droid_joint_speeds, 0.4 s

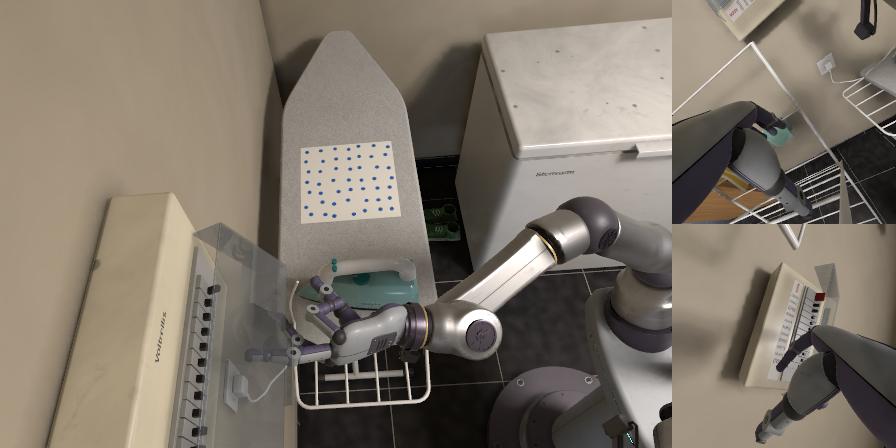R joints -24 46 62 -146 42 54, 770 -69 1324, 77 -64 4, 57 70 42, 106, tips 17 -12 136, 24 74 138, 5 160 121, -11 25 77. L joints -27 11 85 -36 61 31, 511 212 1185, 0 0 -100, -100 0 0, 106, tips 17 12 136, 28 -115 137, 6 -116 138, -18 -116 134. Camera 699 226 1973, -1 -55 -84, -99 12 -7

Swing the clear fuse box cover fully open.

[-0.14, -0.35, 0.31, 0.15, 0.00, 0.11, 0.00, 0.000, 0.000, 0.000, 0.000, 0.000, 0.000, 0.000, -0.016, 0.014, 0.000, 0.000, 0.000, 0.00, 0.00, 0.00, 0.00, 0.00, 0.00, 0.00, 0.000, 0.000, 0.000, 0.000, 0.000, 0.000, 0.000, 0.000, 0.000, 0.000, 0.000, 0.000]
